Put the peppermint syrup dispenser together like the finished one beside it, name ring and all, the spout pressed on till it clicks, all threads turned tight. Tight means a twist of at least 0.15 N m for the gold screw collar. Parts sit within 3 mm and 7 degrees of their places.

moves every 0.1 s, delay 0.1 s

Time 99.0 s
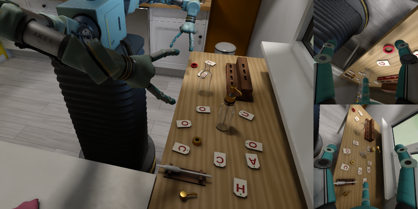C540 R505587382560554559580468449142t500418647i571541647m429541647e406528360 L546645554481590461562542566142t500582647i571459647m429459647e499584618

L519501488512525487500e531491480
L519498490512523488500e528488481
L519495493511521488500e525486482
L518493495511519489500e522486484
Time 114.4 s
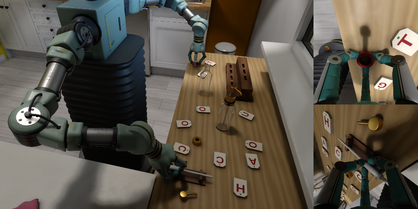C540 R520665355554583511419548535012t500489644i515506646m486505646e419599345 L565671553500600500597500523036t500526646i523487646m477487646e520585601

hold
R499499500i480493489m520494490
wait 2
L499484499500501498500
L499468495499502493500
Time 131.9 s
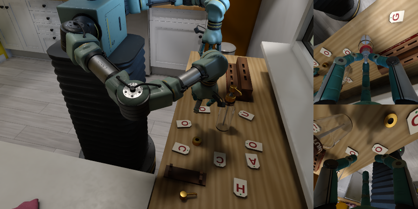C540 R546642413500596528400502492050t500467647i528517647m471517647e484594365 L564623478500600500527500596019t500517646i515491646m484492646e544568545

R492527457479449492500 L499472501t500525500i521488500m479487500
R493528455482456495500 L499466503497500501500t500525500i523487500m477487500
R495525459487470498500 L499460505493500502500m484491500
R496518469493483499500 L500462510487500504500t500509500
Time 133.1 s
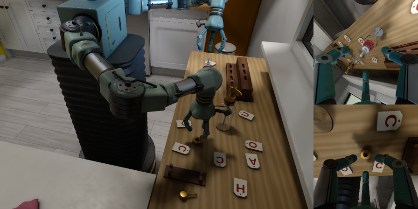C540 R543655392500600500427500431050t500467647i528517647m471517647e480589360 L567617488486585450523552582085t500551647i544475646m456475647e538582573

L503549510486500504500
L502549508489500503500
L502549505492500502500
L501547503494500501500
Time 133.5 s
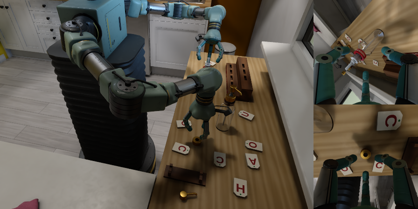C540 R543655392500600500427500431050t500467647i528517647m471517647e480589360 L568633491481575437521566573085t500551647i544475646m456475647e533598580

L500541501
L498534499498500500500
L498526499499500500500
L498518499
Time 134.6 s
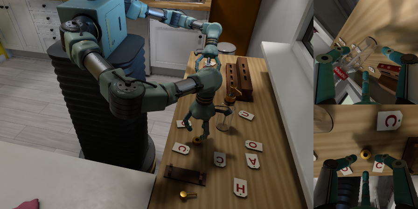C540 R543655392500600500427500431050t500467647i528517647m471517647e480589360 L568651491481572433520569569085t500551647i544475646m456475647e529609580

R499511501e503512504 L497506492
R499523501 L495513485500501500500
R499533501 L494519480
R500533500 L494519480
R499527500 L494517483
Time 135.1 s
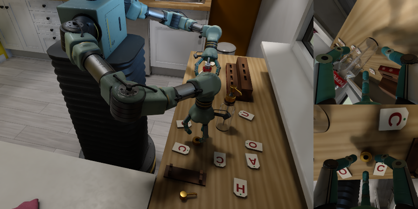C540 R543661392500600500427500431050t500467647i528517647m471517647e480594361 L567655487480572434520569569085t500551647i544475646m456475647e530612577

R498521500 L494513487
R498511500 L496507493
hold
hold
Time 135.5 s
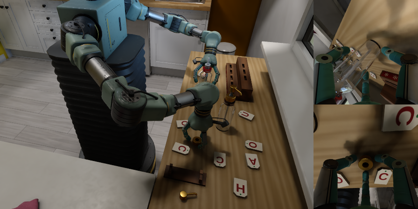C540 R543670392500600500427500431050t500467647i528517647m471517647e480598362 L566660482480572434521569569085t500551647i544475646m456475647e530615574

Rt500505500i496497500m504498500 Lt500496500i496502500m503502500
Rt500511500i490494500m510494500 Lt500488500i489506500m510506500
Rt500505498i495496498m506497498 Lt500488500m510506500
Rt500503500i497498500m503499500 Lt500488500i490506500m511506500
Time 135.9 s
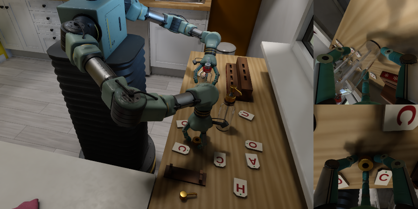C540 R543670392500600500427500431042t500472647i525515647m474515647e480598362 L566660482480572434521569569078t500546647i541477646m459477647e530615573

Rt500502499i498499499m502499499 Lt500499500i498501500m502501499
Rt500508498i491495497m509495497 Lt500497499i493504499m507503498
Rt500513495i484491493m516491493 Lt500493497i486507496m514507495
Rt500514494i482490491m518489491 Lt500489496i482510494m519510494
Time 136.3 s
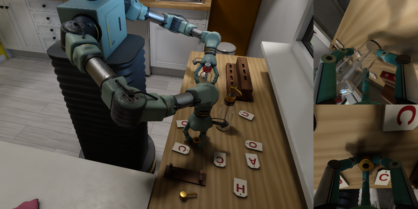C540 R543670392500600500427500431033t500476646i521512646m478513646e480598362 L566660482480572434521569569064t500538646i536480647m464480647e530615573

hold
Rm517490492 Li482508495
Lt500495499i482507495m518507495
hold
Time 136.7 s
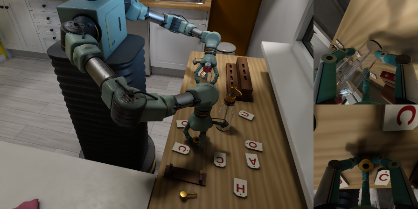C540 R543670392500600500427500431030t500477646i520512646m480512646e480598362 L566660482480572434521569569058t500532644i535483646m465482646e530615573

hold
R500485502500499498500 Li482506495
R500470505500496495500
R501454514499487485500
R501448524497478476500
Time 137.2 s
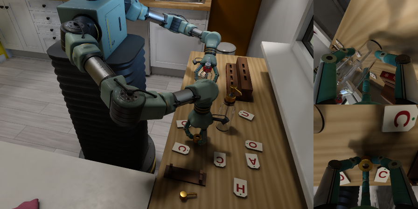C540 R544665393504600500429502429030t500477646i520512646m480512646e479597361 L566660482480572434521569569058t500533644i535482646m465482646e530615573

R503447534494469469500 Lm519506495
R504449542490464468500
R506451549486460471500
R508451554481458475500 Li482506495
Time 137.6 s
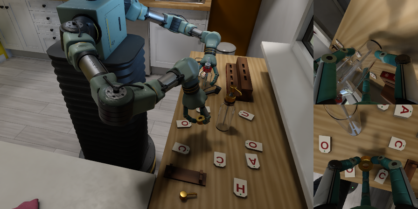C540 R546647404538593499462514409030t500477646i520512646m480512646e473591356 L566660482480572434521569569058t500532644i535482646m465482646e530615573

R511451558478457482500
R512453561475457489500
R513455563474457497500 Li481505495
R514457565474457505500
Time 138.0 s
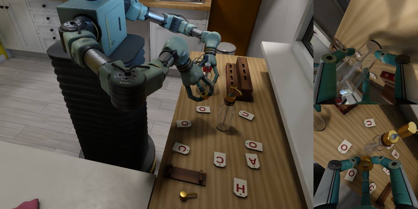C540 R551631423556583500513492401030t500477646i520512646m480512646e482582361 L566660482480572434521569569058t500532644i535482646m465482646e530615573

R515460566475457513500
R517463567478458520500
R518469567482460526500e544457579
R518474566486463529500e540467587 L499499500
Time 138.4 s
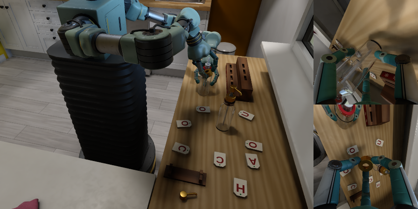C540 R556618446541591500561473426030t500477646i520512646m480512646e499563379 L566660482480572434521569569058t500532644i534482646m465482646e530615573

R517482565491468528500e534480589
R516489562495474526500e528491591 Lm520506495
R514496555498481520500e520499583 Li481505495
R511501545500488513500e514505569
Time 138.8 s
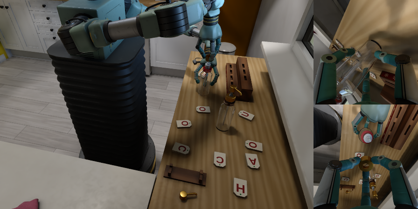C540 R562613468509600499589492456030t500477646i520512646m480512646e512553409 L566660482480572434521569569058t500532644i534482646m465482646e530615573

R507502530500494506500e507507545 Lm520506495
R503502515e504507524
hold
Li481505495
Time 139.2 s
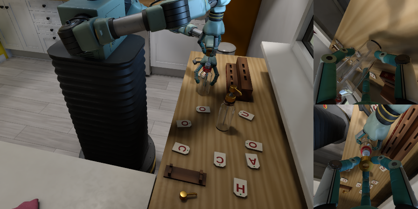C540 R565614478500600500593500463030t500477646i520512646m480512646e515554427 L566660482480572434521569569058t500532644i534482646m465482646e530615573

hold
hold
hold
Li480504495
Rt500513495i484490492
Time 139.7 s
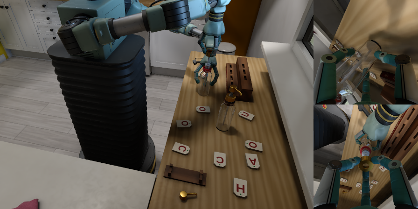C540 R565614478500600500593500463030t500477646i520512646m480512646e515555427 L566660482480572434521569569058t500532644i534482646m465482646e530615573

hold
Lt500496499m521505494
hold
hold
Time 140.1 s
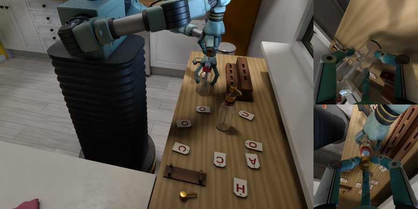C540 R565614478500600500593499463030t500477646i520511646m480512646e515555427 L566660482480572434521569569058t500532644i534481646m465481646e530615573

hold
R499499498
hold
Lt500497499
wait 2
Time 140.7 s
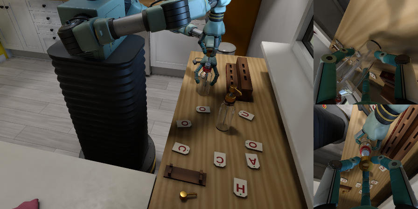C540 R565614478500600500593499463030t500477646i520511646m480512646e515555427 L566660482480572434521569569058t500532644i534481646m465481646e530615573

R498505499500490501500 Lt500497500
R497512500500481501500
R497522500501477501500
R497527500501480500500
R498528499501487500500
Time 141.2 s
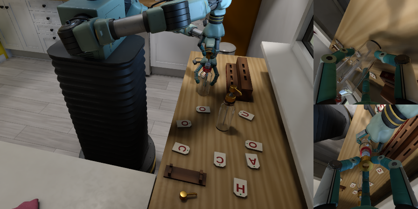C540 R565618478499600500598500479030t500477646i520511646m480512646e516556427 L566660482480572434521569569058t500532645i534481646m465481646e530615573

R498524499
R498518499
R498513499500502500500
R499508499500513500500
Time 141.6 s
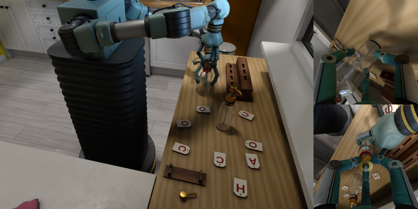C540 R565627478499600501600501490030t500477646i520511646m480512646e517562426 L566660482480572434521569569058t500532645i534481646m465481646e530615573

R499503499500526500500
R498502499499546500500 Li479504494
R498502498499561500500
R499502498499571500500
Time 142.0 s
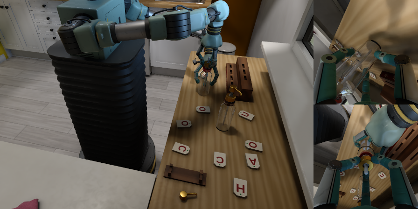C540 R565628478499600501594501466030t500477646i521511646m480512646e517563426 L566660482480572434521569569058t500532645i534481646m465481646e530615573

R499502498500574500500e502513500 Lt500498499i480504495
R499502498500575500500i482492492m515490492 Lm521505494
R498502499500576500500
R498502499499576500500 Li479504494
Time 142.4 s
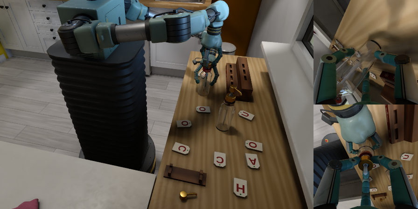C540 R565629478500600501538501407030t500477646i521511646m480512646e517566426 L566660482480572434521569569058t500532645i534481646m465481646e530615573

R498502499499576500500
R498502498499576501500e502514503 Li480504495m522505494
R498502498500576501500
R498502498500576501500 Lm521505494
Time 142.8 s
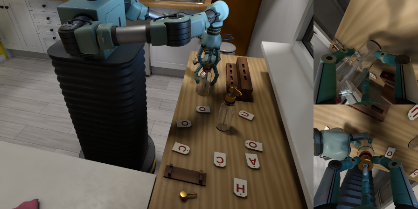C540 R565629478500600500453500412030t500477646i521511646m480512646e518569425 L566660482480572434521569569058t500532645i534481646m465481646e530615573

R498502498499576500500
R498502499499575500500e501515503 Lt500498500m522505494
R498502499499575501500 Li479504495
R498502499500576501500 Lm521505494
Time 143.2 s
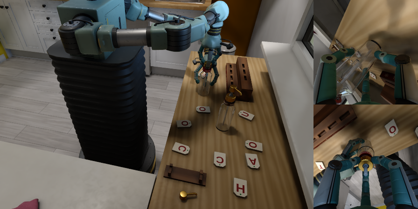C540 R565629478500600500402500481030t500477646i520511646m480512646e518573425 L566660482480572434521569569058t500532645i535481646m465481646e530615573

R498502499500576501500
R498502499500576500500e500517505 Lm522505494e501500498
R498502499499576501500
R498502499500576501500 Li479504494m521505494
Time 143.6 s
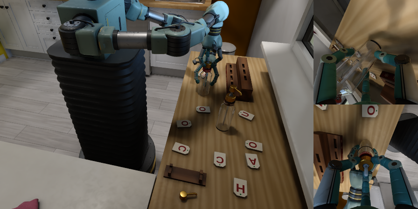C540 R565629478500600501423500563030t500477646i520511646m480512646e518577425 L566660482480572434521569569058t500532645i535481646m465481646e530615573

R498502499500576501500
R498502499500575501500
R498502499500575501500e500519508
R498502499500574501500 Li479503495
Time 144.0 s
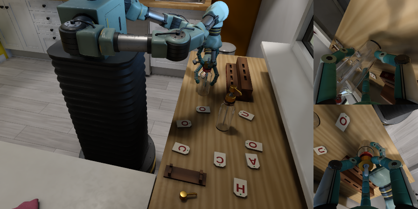C540 R565629478500600501499499600030t500477646i520511646m480512646e518582426 L566660482480572434521569569058t500532645i535481646m465481646e530615573

R498502499500573500500e500512505 Lt500499500
R498501499499563500500
R499501499499550500500t500511496i486493494m513492494e500495501
R499500499500531501500t500504498i495497498m505497498
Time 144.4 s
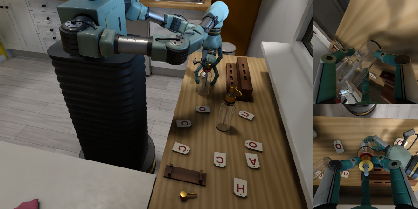C540 R565629478500600500574500568030t500478646i520511646m480512646e518586427 L566660482480572434521569569058t500532645i535481646m465481646e530615573

R499499499t500499500i501500500m499500500
Rt500498500i501501500m498501500 Li479504494
Rt500497500i502502500m497501500
R498499499t500496500i503502500m496502500 Li479503495
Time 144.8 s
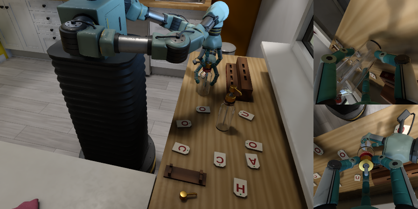C540 R565629478499600500589501546034t500476646i523512646m479513646e518584427 L566660482480572434521569569058t500532645i535481646m465481646e530615573

Rt500494500i504503500m496502500
Rm496502500
hold
Lm521504494
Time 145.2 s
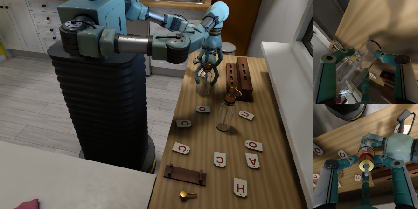C540 R565630478499600500589501545044t500470646i526515646m474515646e518584427 L566660482480572434521569569058t500532645i535481646m465481646e530615573

R499498499500494499500
R499498499500483499500
R499499499500466499500t500499501m500500501
R498499499500448500500
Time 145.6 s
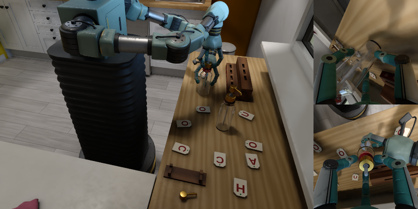C540 R565629478500600500584500555046t500469646i527515646m473516646e518584427 L566660482480572434521569569058t500532645i534481646m465481646e530615573

R498499499500435500500
R498498499501429500500
R498498499501427500500
R499498499501426500500
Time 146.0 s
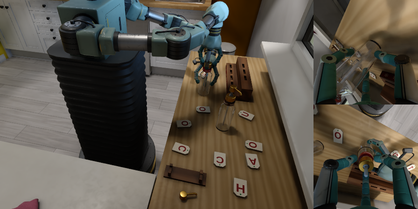C540 R565629478499600500525500597047t500468647i527515646m473516647e518580426 L566660482480572434521569569058t500532645i534481646m465481646e530615573

R499499499500426500500
R499499499500426499500
R498499500501426499500e500493501
R498498500501426500500
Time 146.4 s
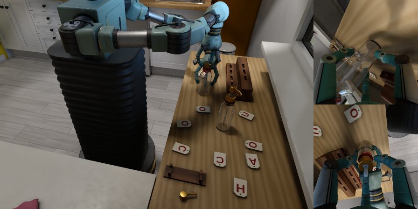C540 R565629478500600500442500581047t500468647i527515646m473516647e518574425 L566660482480572434521569569058t500532645i534481646m465481646e530615573

R498498499501426500500
R499498499500426500500
R498499499500426499500
R498499499500426499500
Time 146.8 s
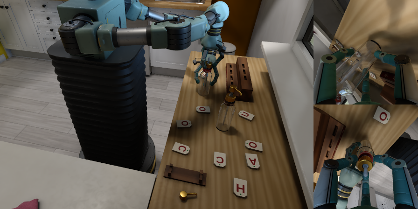C540 R565629478499600500400499507047t500468647i527515646m473516647e518571425 L566660482480572434521569569058t500532645i534481646m465481646e530615573

R498498499501425500500 Lm522504494
R499498499501425500500
R499498499501426500500e500496504
R498499500501426499500
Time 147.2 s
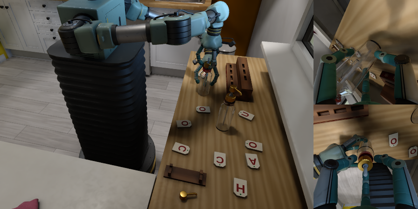C540 R565629478499600500431500428047t500468647i527515646m473516647e517567425 L566660482480572434521569569058t500532645i535480646m465481646e530615573

R498499499500426500500 Lm521504494
R498499499500426499500
R499498499500426500500
R498499499501426500500 Li479503494m522504494
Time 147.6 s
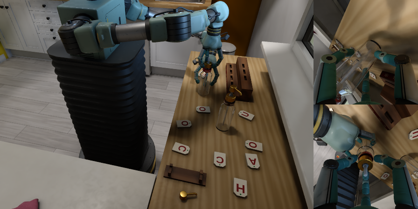C540 R565629478500600500511500401047t500468647i527515646m473516647e517565426 L566660482480572434521569569058t500532645i534480646m465481646e530615573

R499498499501426500500
R498499499501426500500
R499498499501431500500t500506500i494497501m505497500
R498499499500442500500i492495501 Lm521504494
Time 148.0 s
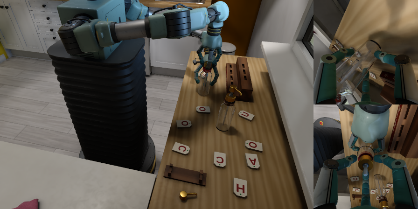C540 R565629478499600500583501444047t500468647i527515646m473516647e517562426 L566660482480572434521569569058t500532645i534480646m465481646e530615573

R499499499500459499500t500506500i496498500m505497500
R498499500500477499500t500506500i498499500m505497500 Lm522504494
R498499500500496500500t500504498i495496497m505497498 Lt500499500
R498499499500515500500t500506497i490493496m508495496e501507501 Lm521504494
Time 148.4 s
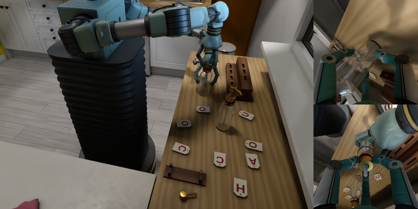C540 R565629478500600500599500487034t500475647i522513647m478512647e517561427 L566661482480572434521569569058t500532645i534480646m465481646e530615573

R498499499500534500500t500509496i486491494m512493494 Lt500500499
R498499499500552500500i486493494
R498499499500565500500 Lt500500501m522504494
R498499499500572500500 Lt500500501
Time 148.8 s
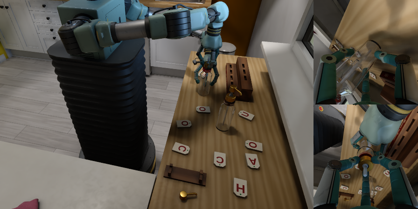C540 R565630478500600500586500448032t500476646i521512647m480512646e517562426 L566661482480572434521569569058t500532644i534481646m465480646e530615573

R498499499500574500500t500510496i485492493m512493494 Lm521504494
R498498499500574500500t500511495i484491492m514492493
R498498499500574500500t500513495i482490491m516491492e502510501
R498499499500574500500 Lm522504494
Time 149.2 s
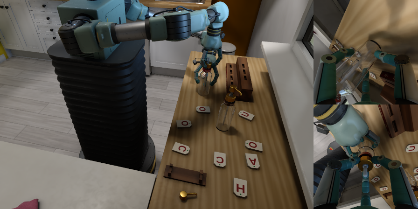C540 R565630478500600500517500401031t500476646i520512646m480511646e517564426 L566661482480572434521569569058t500532645i534480646m465480646e530615573

R498499499500575500500
R498498499500575500500i482491491
R498498499500575501500 Lm521504494
R498498499500574501500e502512503
